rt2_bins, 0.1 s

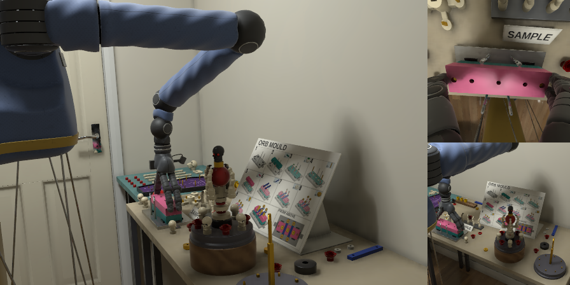R 468 81 62, -1 0 -100, 1 -100 0, 152, tips 0 -107 167, 15 106 168, -15 106 168. Base. Camera 50 -1443 505, 37 92 -15, 92 -38 -5

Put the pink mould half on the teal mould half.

0 128 128 128 128 128 128 0 128 128 128 128 128 128 128 128 128 128 128 128
